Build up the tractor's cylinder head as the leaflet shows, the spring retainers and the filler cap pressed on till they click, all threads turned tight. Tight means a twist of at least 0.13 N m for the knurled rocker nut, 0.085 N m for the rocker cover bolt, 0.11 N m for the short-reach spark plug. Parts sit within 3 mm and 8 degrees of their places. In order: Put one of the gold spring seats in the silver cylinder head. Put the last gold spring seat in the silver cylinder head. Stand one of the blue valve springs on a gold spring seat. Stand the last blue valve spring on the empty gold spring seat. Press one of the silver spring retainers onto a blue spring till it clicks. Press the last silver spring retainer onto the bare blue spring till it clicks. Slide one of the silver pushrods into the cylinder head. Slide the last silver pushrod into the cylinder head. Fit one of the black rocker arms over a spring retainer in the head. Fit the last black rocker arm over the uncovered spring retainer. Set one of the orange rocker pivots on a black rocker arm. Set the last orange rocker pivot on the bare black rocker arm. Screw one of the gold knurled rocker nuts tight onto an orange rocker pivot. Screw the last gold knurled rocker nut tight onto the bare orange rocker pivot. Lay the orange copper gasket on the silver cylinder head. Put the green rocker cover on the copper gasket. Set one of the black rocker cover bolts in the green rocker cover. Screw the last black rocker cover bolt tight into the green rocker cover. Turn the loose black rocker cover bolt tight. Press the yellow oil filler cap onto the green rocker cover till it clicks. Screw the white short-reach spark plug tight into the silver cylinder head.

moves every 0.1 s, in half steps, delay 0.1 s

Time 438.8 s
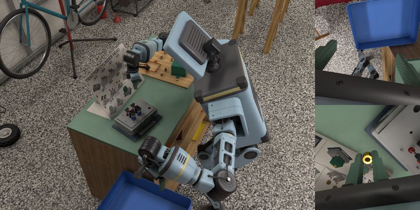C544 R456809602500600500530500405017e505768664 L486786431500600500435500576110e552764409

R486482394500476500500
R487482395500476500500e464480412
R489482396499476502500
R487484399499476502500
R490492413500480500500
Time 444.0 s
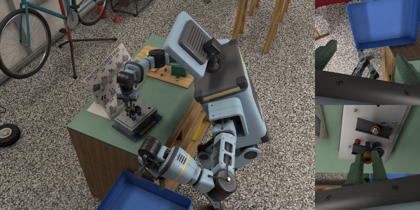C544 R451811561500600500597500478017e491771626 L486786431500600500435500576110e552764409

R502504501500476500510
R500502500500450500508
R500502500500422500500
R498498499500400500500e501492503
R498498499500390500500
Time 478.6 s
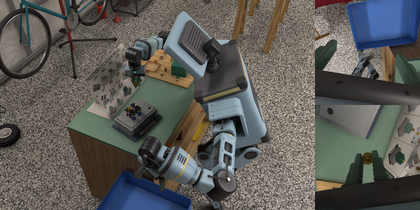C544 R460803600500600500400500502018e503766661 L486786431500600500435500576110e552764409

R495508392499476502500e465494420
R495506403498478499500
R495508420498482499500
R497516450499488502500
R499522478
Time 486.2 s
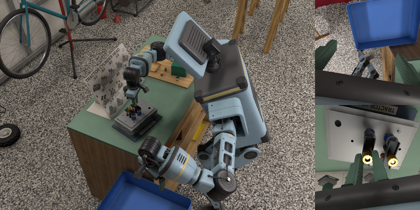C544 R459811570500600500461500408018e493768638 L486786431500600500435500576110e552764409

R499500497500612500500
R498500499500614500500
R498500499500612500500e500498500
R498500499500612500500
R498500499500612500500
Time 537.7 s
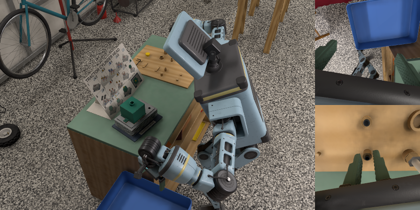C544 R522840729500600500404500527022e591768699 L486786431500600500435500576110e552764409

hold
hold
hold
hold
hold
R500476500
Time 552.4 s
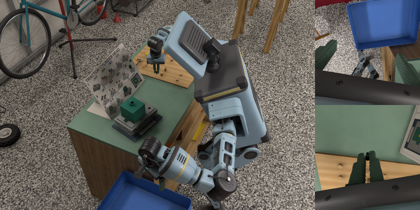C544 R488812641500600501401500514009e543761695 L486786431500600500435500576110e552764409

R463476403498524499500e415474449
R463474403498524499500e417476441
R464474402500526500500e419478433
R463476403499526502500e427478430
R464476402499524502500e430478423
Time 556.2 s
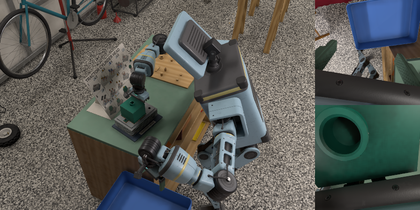C544 R465825578500600500424500565012e497762648 L486786431500600500435500576110e552764409

R502502505495484506500
R504504506491478509500
R503502504490476511500
R503502504492482507500
R501502503497464507500
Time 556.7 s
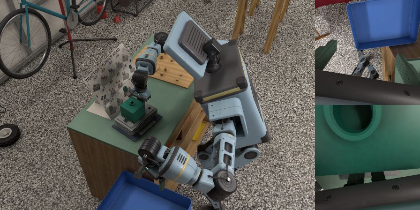C544 R466826579493599493414498550012e499762654 L486786431500600500435500576110e552764409

R497500501503426508500e504496506
R496500500506424507500
R497500501503458504500
R502502501499514497488
R503498499494568493500
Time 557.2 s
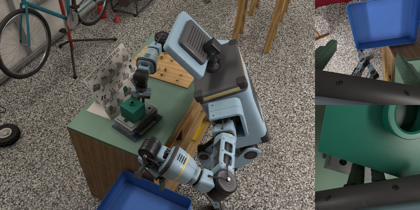C544 R465826579492599490401493509012e500762655 L486786431500600500435500576110e552764409

R504500497493600490500e500498500
R504500497492610489500
R504500497492612489500
R501500498489612490500e500500500
R501500498493588492500
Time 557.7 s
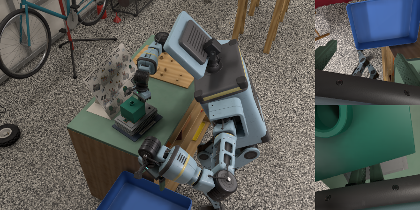C544 R466826579492599491448503586009e499763655 L486786431500600500435500576110e552764409

R500500500495544496500
R498500504500488500510
R496500505504432506504
R496500503508398511500e500496500
R497500501508390511500
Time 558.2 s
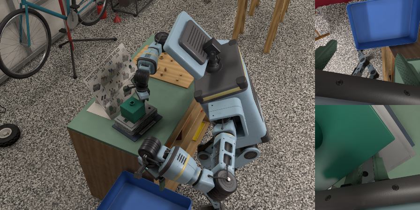C544 R466826579492599490454505589015e500763655 L486786431500600500435500576110e552764409

R497500501509388509500
R496500503510388511500e500496500
R497500501507414510500
R499498502505458504500
R500500500499512497487
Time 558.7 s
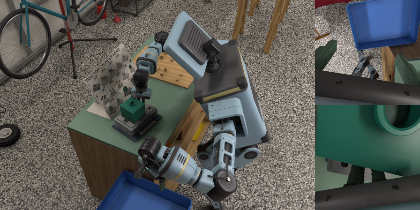C544 R465826579492599490401493510013e500762655 L486786431500600500435500576110e552764409

R503500499494566493500
R504502497491600491500e500498500
R504500497492612489500
R504500497492612489500
R501500498492612489500
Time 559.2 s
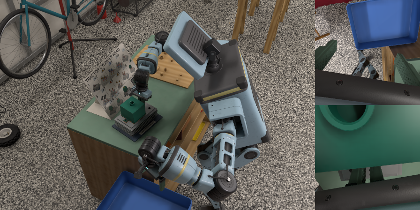C544 R466826579492599491425500566009e499762655 L486786431500600500435500576110e552764409

R501500498493586492500e500500500
R500500500495544496500
R498500504499488502510
R496500505504434506504
R496500505507400508500e502496501
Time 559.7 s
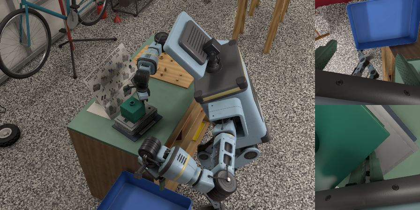C544 R466826578492599491469506595009e499763655 L486786431500600500435500576110e552764409

R496500503508388511500
R497500501510386511500
R499504502510388511500e500498500
R497500501507412508500
R497498501503458504500
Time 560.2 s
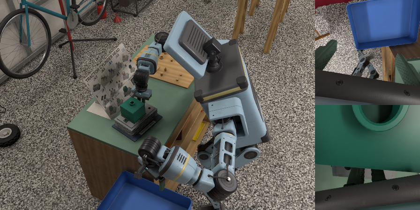C544 R465826579492599491404495527013e500762655 L486786431500600500435500576110e552764409

R500500500498514499487
R503500499494568493500
R503500499493600490500e498498499
R504500497492610489500
R504500497491612491500
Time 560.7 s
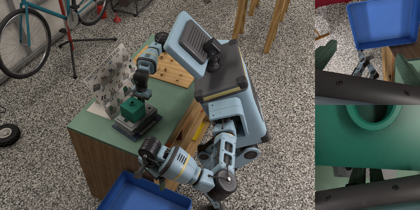C544 R466826579492599491418499558009e499763655 L486786431500600500435500576110e552764409

R501500498490612489500e502500501
R501500498491586491500
R500500500495544496500
R498500504502488501510
R497500505506432505504
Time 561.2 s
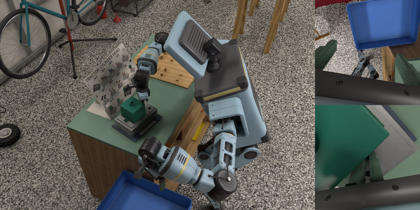C544 R466826578492599491474507596009e499763655 L486786431500600500435500576110e552764409

R496500503507400510500e501496503
R496500503508390511500
R497500501508388511500
R497500501508388511500e500496500
R497500501507412508500
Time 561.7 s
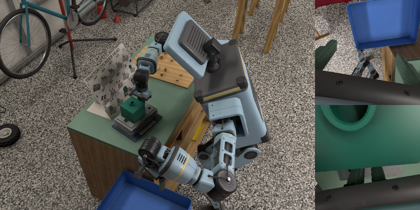C544 R466826579492599490412498547013e500763655 L486786431500600500435500576110e552764409

R497500501505458504500
R500500500500514500487
R503500499494568493500
R503500499491600491500e500500500
R504500497492610489500
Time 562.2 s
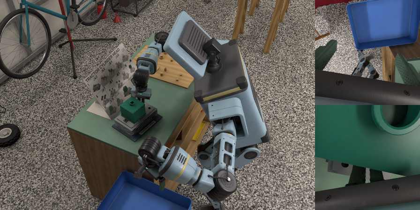C544 R465826579492599491405495531009e500763655 L486786431500600500435500576110e552764409

R504500497492612489500
R501500498490612489500e500500500
R501500498491588491500
R500500500495544496500
hold
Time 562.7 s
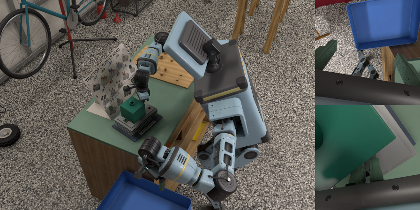C544 R466826578492599491474507596009e499763655 L486786431500600500435500576110e552764409

hold
R498500504505454504510
R497500505507408508504
R496500505508390511500e503496504
R496500503508388511500
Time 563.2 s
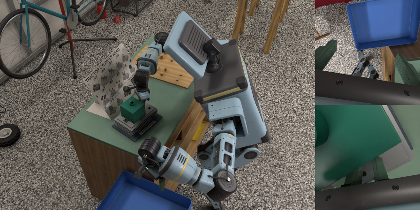C544 R466826579492599491438503578013e500763655 L486786431500600500435500576110e552764409

R497498501508388511500
R497502501509396509500e500496500
R497500501506434507500
R500500500501482503487
R503500499497542496500
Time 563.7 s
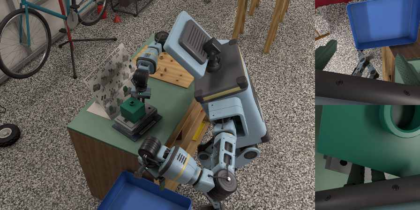C544 R465826579492599490401493509009e500762655 L486786431500600500435500576110e552764409

R503500499493588492500
R504500497492608489500e500500500
R504500497492612489500
R502500496490612489500
R501500498489604490500e500500500
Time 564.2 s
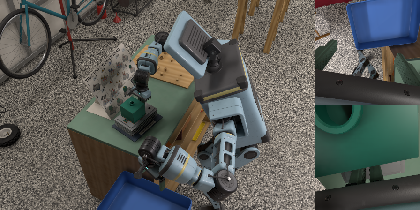C544 R466826579492599491432501573009e500762655 L486786431500600500435500576110e552763409

R500500500494566493500
R499500502499518497510
R498500504503460504504
R498500504507414508500
R496500503508392511500e500496500
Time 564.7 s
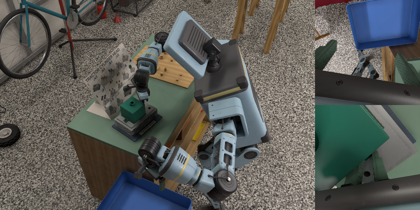C544 R466826579492599491463506593013e500763655 L486786431500600500435500576110e552764409

R496500503508388511500
R496500503508386511500
R497500501509396509500e499496497
R497500501506434507500
R500500500501484503487
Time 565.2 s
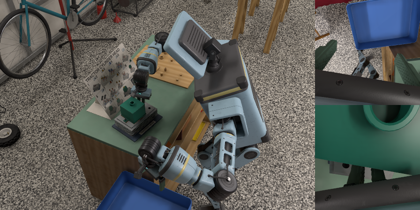C544 R465826579492599491402494519013e500762655 L486786431500600500435500576110e552764409

R503500499497542496500
R503500499493586490500
R504500497492608489500e500500500
R504500497492612489500
R502500496491612491500e498500499
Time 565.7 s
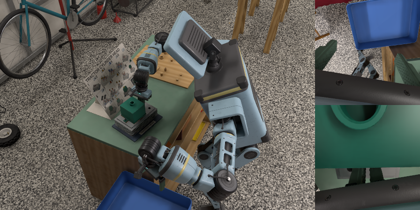C544 R466826579492599491425500566009e500763655 L486786431500600500435500576110e552764409

R501500498491604491500
R500500500493566492500
R499500502497518496510
R496500503503460504504e502494501
R496500503507412510500
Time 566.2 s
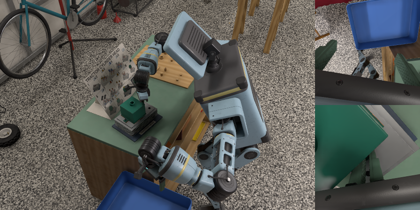C544 R466826578492599491474507596014e499763655 L486786431500600500435500576110e552764409

R496498503508392511500
R498502504509388509500e501498503
R496500503508388511500
R497500501508396511500
R498500499506434507500
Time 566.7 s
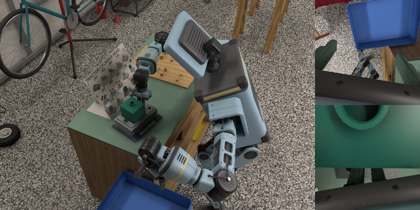C544 R465826579492599490404495528013e500763655 L486786431500600500435500576110e552764409

R500500500502484501487
R502500501497542496500e500494500
R503500499493588492500
R504500497492608489500
R504500497492612489500e500498500
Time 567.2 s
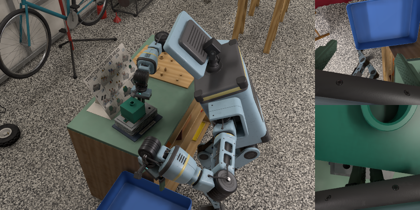C544 R466826579492599491413498549009e500763655 L486786431500600500435500576110e552764409

R501500498492612489500
R501500498492606489500
R500500500494566493500
R499500502496518498510
R498500504503458504504e501494503
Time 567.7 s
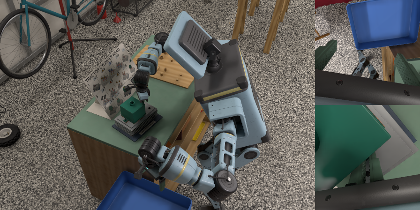C544 R466826578492599491474507596009e499763655 L486786431500600500435500576110e552764409

R498500504507412508500
R497498501508392511500
R496498503508390511500e501496503
R496500503508388511500
R496500500508396511500
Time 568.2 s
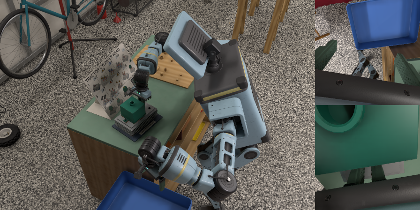C544 R466826579492599491417499555013e500763655 L486786431500600500435500576110e552764409

R497500501506434507500e498496495
R500500500502482501487
R503500499497542496500
R503502499493588492500
R503502499492608489500e500500500
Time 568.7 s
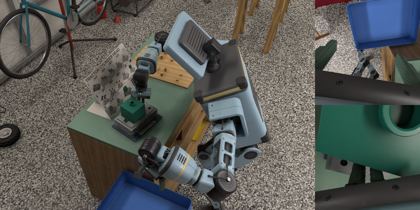C544 R465826579492599491405495530009e500763655 L486786431500600500435500576110e552764409

R504500497490612489500
R502500496492612489500
R501500498492606489500e499500497
R500500500494566493500
R499500502496516498510
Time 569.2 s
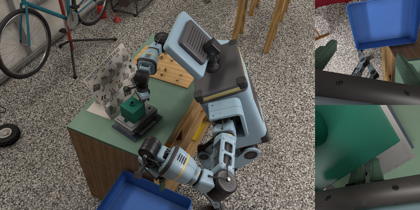C544 R466826578492599491471506596009e499762654 L486786431500600500435500576110e552764409

R498500504503458504504
R498500504507412508500
R496500503508392511500e500496500
R496500503508390511500
R496500503508388511500
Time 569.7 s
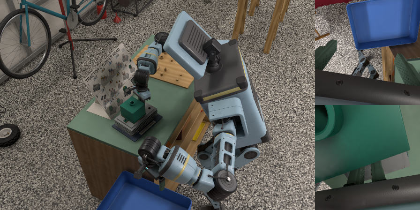C544 R466826579492599491430501571013e500763655 L486786431500600500435500576110e552764409

R497500501508394511500e499496497
R498500499506434507500
R498500499503476504500
R500500500500496500500
hold
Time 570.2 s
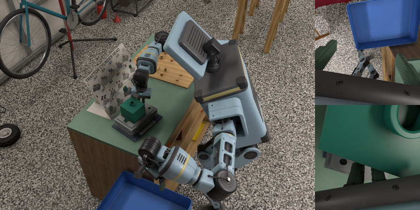C544 R465826579492599491401492508013e500762655 L486786431500600500435500576110e552764409

hold
hold
R500500500497546496487
R503500499493592490500
R504500497492610489500e500500500
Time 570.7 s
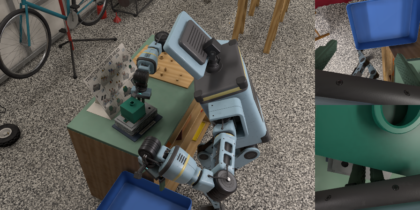C544 R466826579492599491409496540009e500763655 L486786431500600500435500576110e552764409

R504500497492610489500
R502500496490612489500e500498500
R501500498491606491500
R500500500494566495500
R499500502499516497510
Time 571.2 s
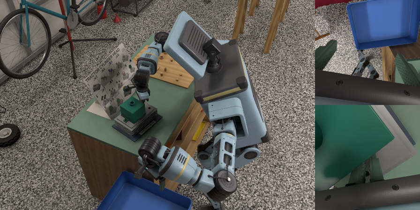C544 R466826578492599491474507596009e499763655 L486786431500600500435500576110e552764409

R498500504503458504504
R498500504506414507500e501496503
R498500504508392511500
R496500503508388511500
R496500500508388511500e501494498
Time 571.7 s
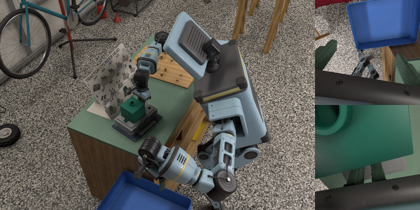C544 R466826579492599490423500563013e500762655 L486786431500600500435500576110e552764409

R496500500509396509500
R497500501506434507500
R502504501502484501487
R502500501497542496500
R503498499493588492500
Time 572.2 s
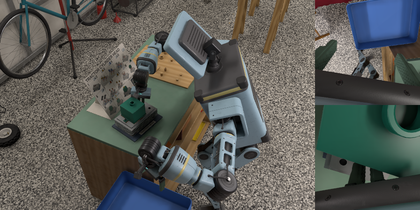C544 R465826579493599491401494514009e500762655 L486786431500600500435500576110e552764409

R504498497491608491500e500498500
R504498497492612489500
R502498496492612489500
R501498498492604489500e500500500
R500498500494568495500
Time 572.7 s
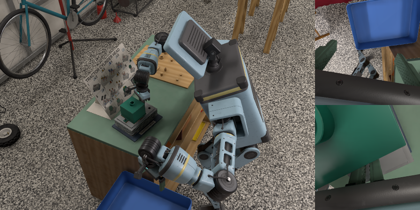C544 R466826578492599491457504590009e499763655 L486786431500600500435500576110e552764409

R499500502496518498510
R498500504503458504504
R498500504507412508500
R496500503508392511500e500494500
R496500503508388511500
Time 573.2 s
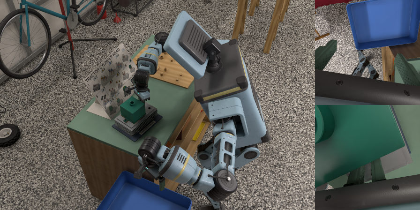C544 R466826579492599491437502578013e500763655 L486786431500600500435500576110e552764409

R496500503508390511500
R497500501509396509500e499496497
R497500501506434505500
R500500500501482503487
R503500499497542496500
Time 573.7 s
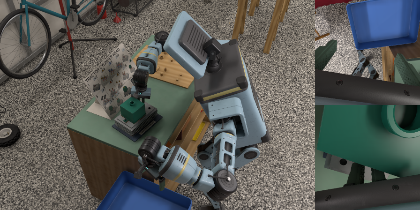C544 R465826579492599491401493509013e500762655 L486786431500600500435500576110e552764409

R503500499493588492500
R504500497492608489500e500500500
R504500497492612489500
R502498496492612489500
R501498498491602491500e500500500
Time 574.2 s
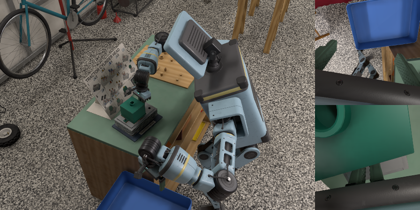C544 R466826579492599491449503586009e499763655 L486786431500600500435500576110e552764409

R500500500494564495500
R499500502496518498510
R498500504503460504504
R498500504507414508500
R496500503509392509500e500494500
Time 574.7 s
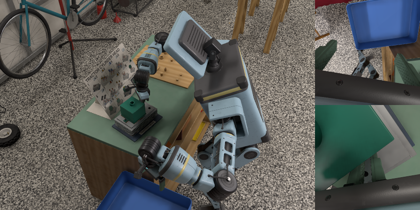C544 R466826579492599491455504589013e500763655 L486786431500600500435500576110e552764409

R496500503508388511500
R497498501508388511500
R497500501509394509500e500496500
R497500501506434505500
R498500499501484503487
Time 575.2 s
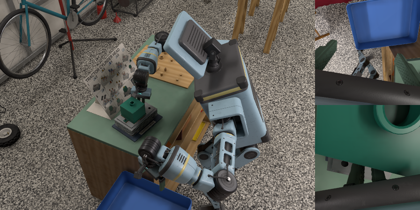C544 R465826579492599491401493510013e500762655 L486786431500600500435500576110e552764409

R501500498497542496500
R503500499493586492500
R503500499491606491500e501500503
R504500497490612489500
R504500497490614489500
